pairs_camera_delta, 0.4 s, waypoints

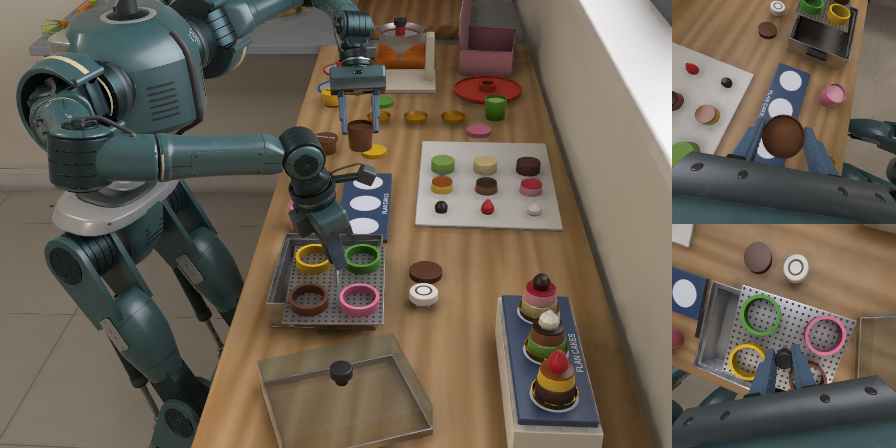R -1 51 1339, 24 73 64, 45 50 -74, 21. L 48 -193 1687, 5 99 -10, -100 5 -1, 51. Base. Camera 838, -4 -86 -51

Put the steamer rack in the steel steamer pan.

R: position x=-1 y=-29 z=-10 rotation rx=-5.0 ry=+1.7 rz=+1.1 grip=-20 | L: position x=+0 y=+0 z=+0 grip=-6 | base forward=+0 left=+0 turn_left=+0.0
